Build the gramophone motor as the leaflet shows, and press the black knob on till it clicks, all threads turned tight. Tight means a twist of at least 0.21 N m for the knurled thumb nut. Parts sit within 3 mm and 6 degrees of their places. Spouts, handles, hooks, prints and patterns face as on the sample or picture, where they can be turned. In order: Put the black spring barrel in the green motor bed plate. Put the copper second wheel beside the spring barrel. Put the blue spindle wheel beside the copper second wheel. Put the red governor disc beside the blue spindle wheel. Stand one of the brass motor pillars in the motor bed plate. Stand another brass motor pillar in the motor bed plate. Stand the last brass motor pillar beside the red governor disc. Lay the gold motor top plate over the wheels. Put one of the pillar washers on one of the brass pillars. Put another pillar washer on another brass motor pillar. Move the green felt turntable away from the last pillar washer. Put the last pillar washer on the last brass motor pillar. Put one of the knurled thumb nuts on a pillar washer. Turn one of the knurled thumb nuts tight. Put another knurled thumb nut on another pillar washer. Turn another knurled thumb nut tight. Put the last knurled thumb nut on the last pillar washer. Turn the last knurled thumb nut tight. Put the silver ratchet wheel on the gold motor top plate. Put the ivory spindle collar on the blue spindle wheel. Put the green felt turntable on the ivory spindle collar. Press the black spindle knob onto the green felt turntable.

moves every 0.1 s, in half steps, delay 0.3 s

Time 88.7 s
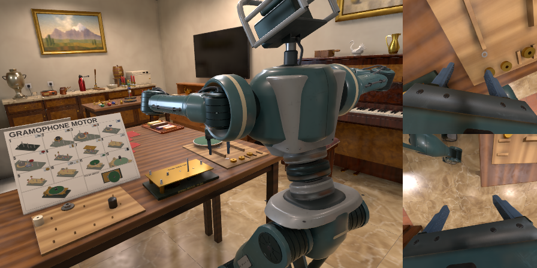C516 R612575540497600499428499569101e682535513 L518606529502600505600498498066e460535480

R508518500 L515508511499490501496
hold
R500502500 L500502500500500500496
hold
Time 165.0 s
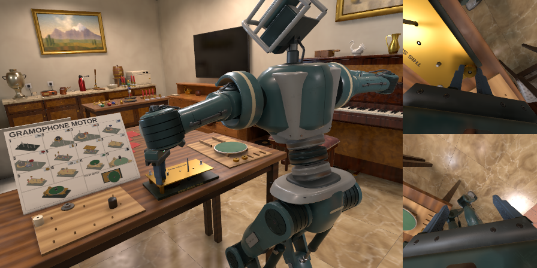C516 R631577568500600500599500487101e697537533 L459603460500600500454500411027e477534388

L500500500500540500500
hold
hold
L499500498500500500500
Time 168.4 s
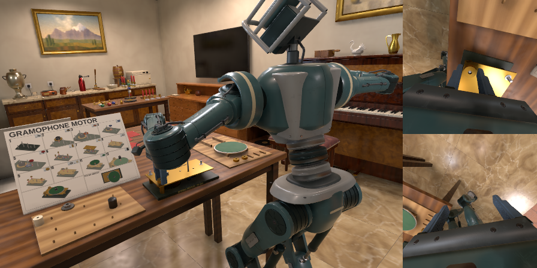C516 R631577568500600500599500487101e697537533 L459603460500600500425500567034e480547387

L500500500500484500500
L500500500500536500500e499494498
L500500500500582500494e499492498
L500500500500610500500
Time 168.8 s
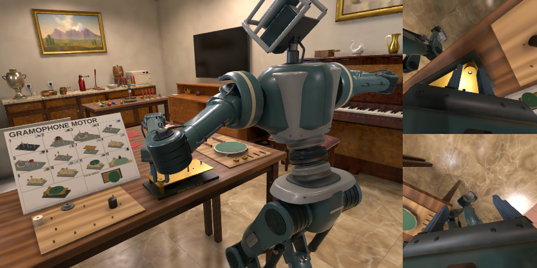C516 R631577568500600500599500487101e697537533 L459603460500600500401500512027e481549388

L500500500500620500500e496486501
L500500500500622500500
L500500500500624500500e499492498
L500500500500626500500
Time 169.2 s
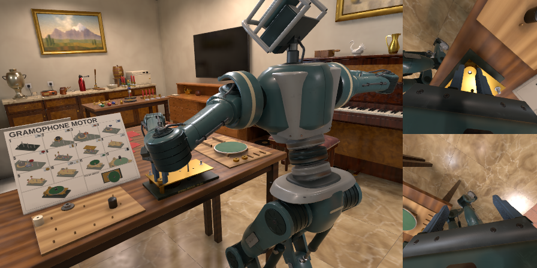C516 R631577568500600500599500487101e697537533 L459603460500600500426500567026e480546387

L500500500500624500500e497488500
L500500500500622500500
L500500500500624500500e499490498
L500500500500624500500
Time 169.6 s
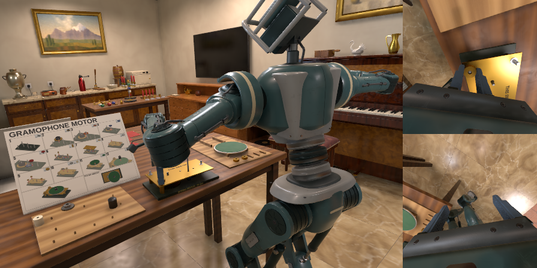C516 R631577568500600500599500487101e697537533 L459603460500600500505500600026e480544387

L500500500500624500500e499490498
L500500500500624500500
L500500500500622500500e497492502
L500500500500624500500
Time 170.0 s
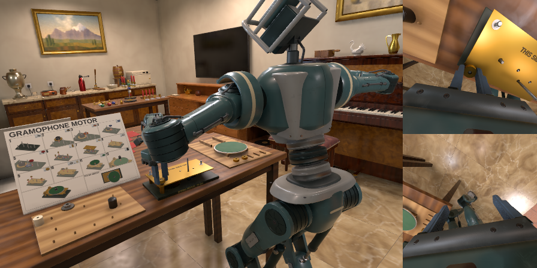C516 R631577568500600500599500487101e697537533 L459603460500600500581500559026e479541387

L500500500500626500500e497492502
L500500500500624500500
L500500500500622500500e497492502
L500500500500624500500
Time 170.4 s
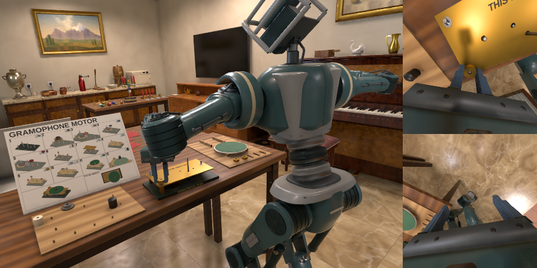C516 R631577568500600500599500487101e697537533 L459603460500600500596500474026e479539387

L500500500501624502500e500494503
L500500500501624502500
L500500500500624500500e498496501
L500500500500624500500
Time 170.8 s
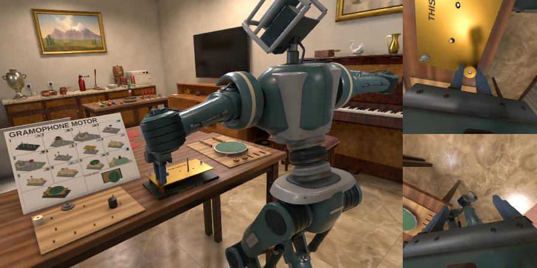C516 R631577568500600500599500487101e697537533 L459603460500600500540500409026e478536388

L500500500500626500500e499490498
L500500500500622500500
L500500500500600500500e501498502
L500500500500572500500
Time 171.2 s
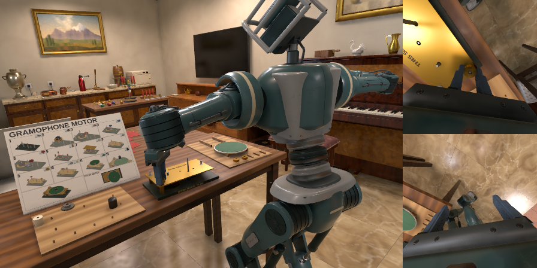C516 R631577568500600500599500487101e697537533 L459603460500600500455500411026e478534388

L500500500500538500500
hold
L500500500500502500500
hold
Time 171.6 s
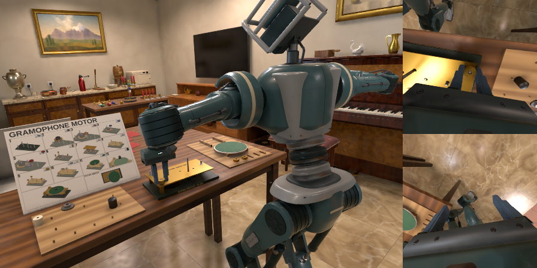C516 R631577568500600500599500487101e697537533 L459603460500600500410500456026e477534388

L500500500500496500510
L500500500500476500507
L500500500500450500500
L500500500500416500500e503506498
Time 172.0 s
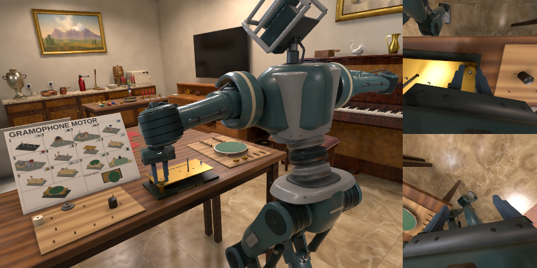C516 R631577568500600500599500487101e697537533 L459603460500600500410500457030e477534388

L500500500500390500500
L500500500500378500500e505514496
L500500500500376500500
L500500500500378500500e505514496
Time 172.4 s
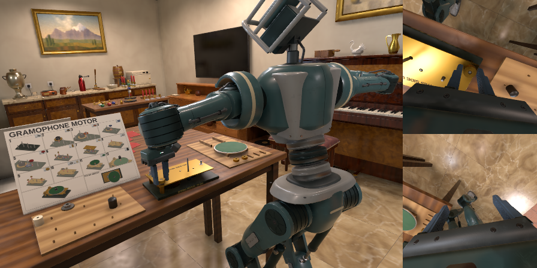C516 R631577568500600500599500487101e697537533 L459603460500600500445500417033e478534388

L500500500500378500500
L500500500500376500500e503510498
L500500500500376500500
L500500500500378500500e501512502
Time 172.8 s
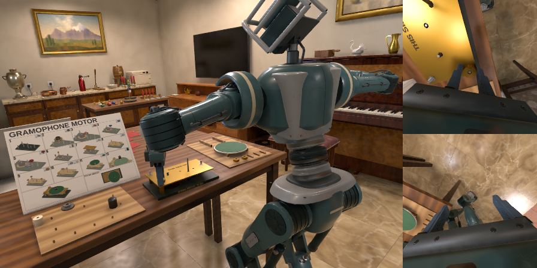C516 R631577568500600500599500487101e697537533 L459603460500600501530500405033e478537388

L500500500500376500500
L500500500500376500500e501514502
L500500500500376500500
L500500500500378500500e501514502
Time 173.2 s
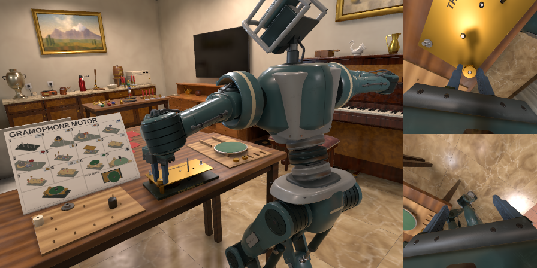C516 R631577568500600500599500487101e697537533 L459603460500600500593500464033e479538387

L500500500500376500500
L500500500502376499500e506518498
L500500500502376499500
L500500500500378500500e503516500
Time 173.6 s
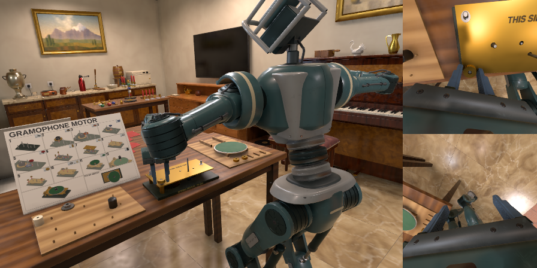C516 R631577568500600500599500487101e697537533 L459603460499600500587501550033e479541387

L500500500500378500500
L500500500500376500500e505514496
L500500500500376500500
L500500500500376500500e503516500
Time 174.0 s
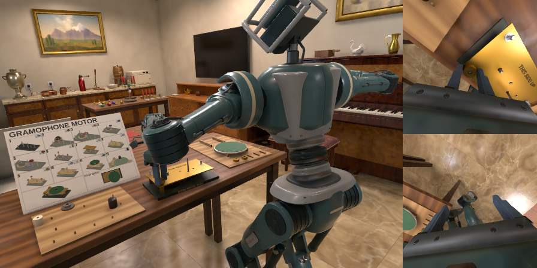C516 R631577568500600500599500487101e697537533 L459603460500600500517500599033e480544387

L500500500502378499500
L500500500502376499500e506518501
L500500500500380500500
L500500500500400500500e504516502
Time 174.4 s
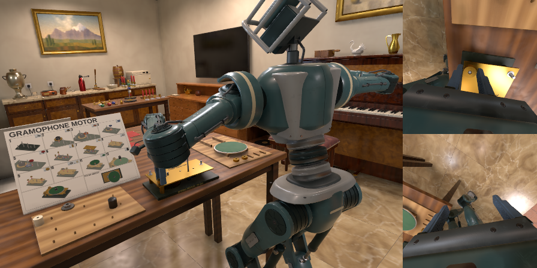C516 R631577568500600500599500487101e697538533 L459603460500600500434500575033e480547387

L500500500500432500489
L500500500500486500500
L500500500500538500500e498496501
L500500500500582500500
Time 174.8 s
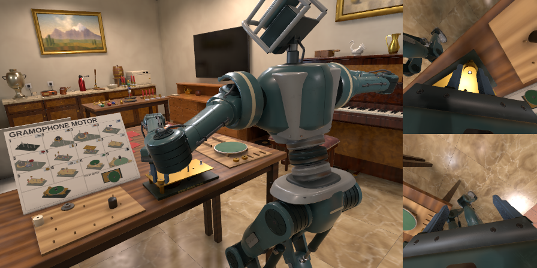C516 R631577568500600500599500487101e697537533 L459603460500600500401500514033e481549387

L500500500500608500500e497488500
L500500500500622500496
L500500500500624500500e497488500
L500500500500624500500
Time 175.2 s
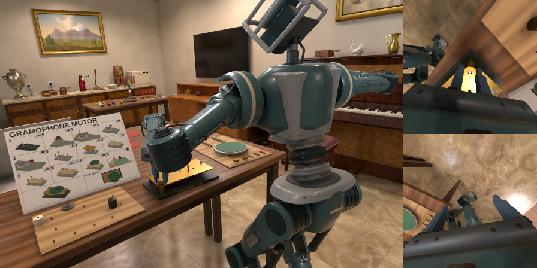C516 R631577568500600500599500487101e697537533 L459603460500600500419500559025e481547387

L500500500500622500500e497490500
L500500500500622500500
L500500500500624500500e497490500
L500500500500624500500
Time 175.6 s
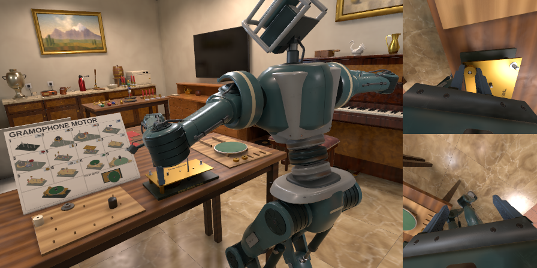C516 R631577568500600500599500487101e697537533 L459603460500600500494500600025e480544387

L500500500500624500500e497488500
L500500500500624500500e499492498
L500500500500624500500
L500500500500624500500e497486500
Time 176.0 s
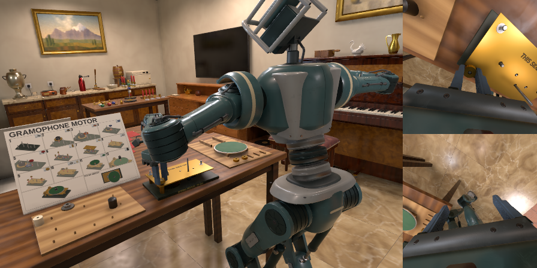C516 R631577568500600500599500487101e697537533 L459603460500600500574500567025e479541388

L500500500500626500500e499490498
L500500500500626500500
L500500500500624500500e499488498
L499500498500624500500e500494500
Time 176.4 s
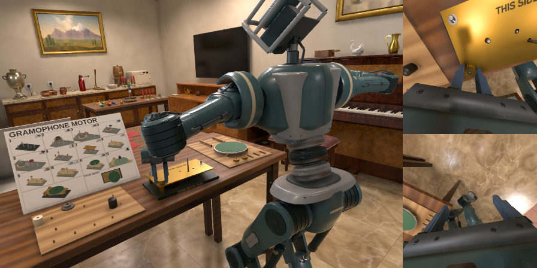C516 R631577568500600500599500487101e697537533 L459603460500600500599500485025e478539388

L499500498500624500500
L499500498500626500500e498488501
L499500498500624500500e500494500
L500500500500622500500
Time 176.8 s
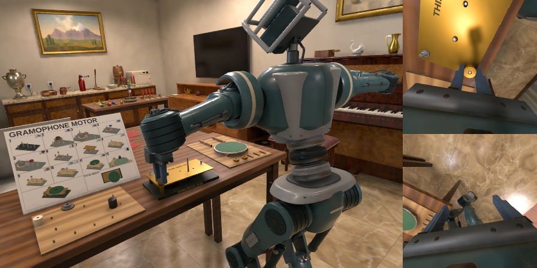C516 R631577568500600500599500487101e697537533 L459603460500600500550500413025e478537388

L500500500500624500500e498494501
L500500500500624500500
L500500500500618500500e498492501
L500500500500600500500
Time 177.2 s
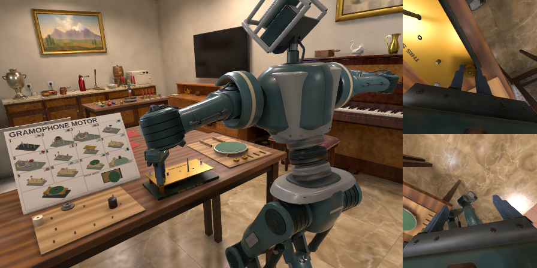C516 R631577568500600500599500487101e697537533 L459603460500600500463500407025e478535388

L500500500500574500500
L500500500500540500500
hold
hold
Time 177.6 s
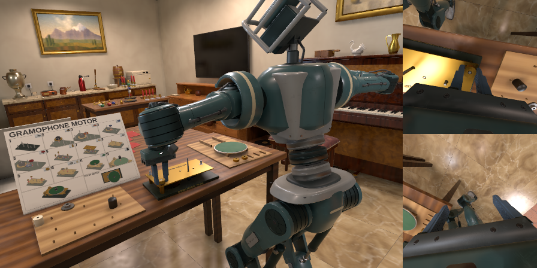C516 R631577568500600500599500487101e697537533 L459603460500600500412500453025e477533388

hold
L500500500500476500510e500506497
L500500500500450500508
L500500500500420500500e505510496
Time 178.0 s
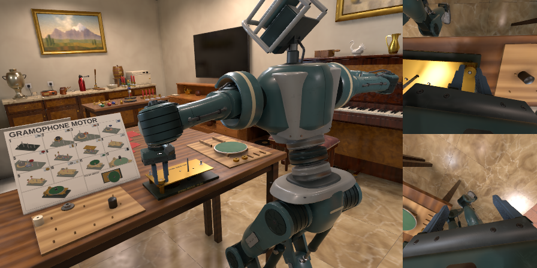C516 R631577568500600500599500487101e697537533 L459603460500600500409500459025e477533388

L500500500500400500500
L500500500500388500500e503510498
L500500500500384500500
L500500500500386500500e503510498
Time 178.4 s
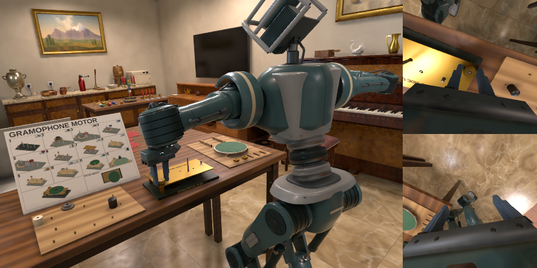C516 R631577568500600500599500487101e697538533 L459603460500600500441500419033e478534388

L500500500500384500500
L500500500500384500500e503512498
L500502500500386500500
L500500500500386500500e503512498
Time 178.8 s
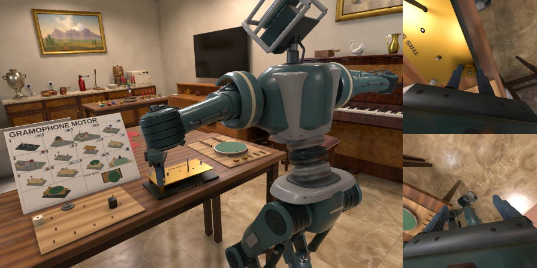C516 R631577568500600500599500487101e697537533 L459603460500600500520500402033e478536388

L498500501500386500500
L500500500500384500500e503512498
L500500500500384500500
L500500500500386500500e503514498
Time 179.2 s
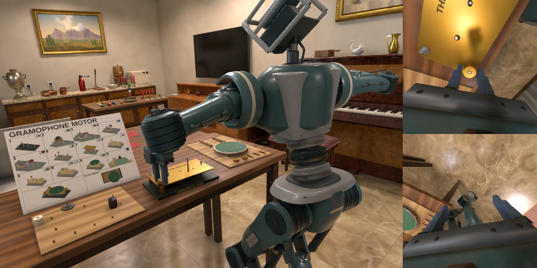C516 R631577568500600500599500487101e697537533 L459603460500600500585500448033e478538388

L500500500500384500500
L500500500502384499500e504514499
L500500500502386499500
L500500500500386500500e503514500
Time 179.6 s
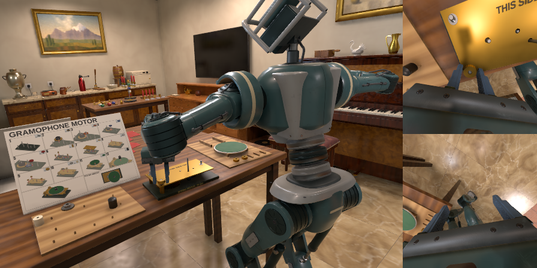C516 R631577568500600500599500487101e697537533 L459603460499600500596501528033e479540387

L500500500500384500500
L500500500500384500500e503514500
L500500500500384500500
L500500500500386500500e503514500
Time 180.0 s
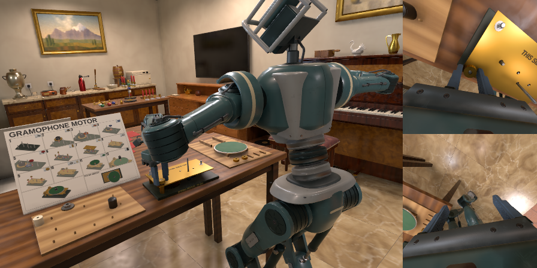C516 R631577568500600500599500487101e697537533 L459603460500600500544500590033e480543387

L500500500500390500500
L500500500500408500500e503514500
L501500502500436500485
L501500502502486499500
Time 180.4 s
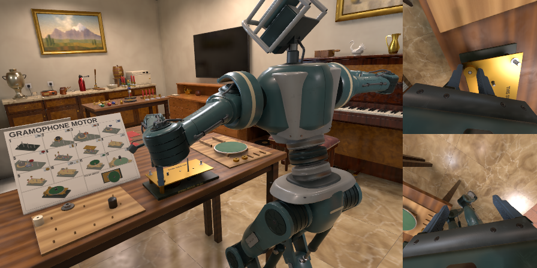C516 R631577568500600500599500487101e697537533 L459603460500600500465500594033e480545387

L500500500500538500500e500498500
L500500500500582500500
L500500500500608500500e499488496
L500500500500620500500
